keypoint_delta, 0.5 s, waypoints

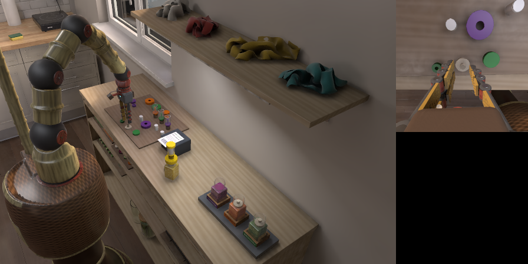R -365 1038 1500, 0 100 0, 60 0 -80, 32. Base. Camera 1112, 1 60 80, 100 -2 0

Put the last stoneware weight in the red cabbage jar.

R501500498499500500500501501 B500500500
